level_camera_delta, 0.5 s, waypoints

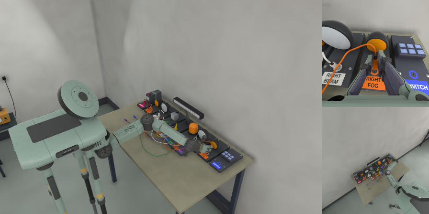R 330 1220 1326, 62 57 54, 66 -1 -76, 12. Base. Camera 1301, -1 55 84, 100 1 0

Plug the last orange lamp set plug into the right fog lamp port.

R501507504500500500488
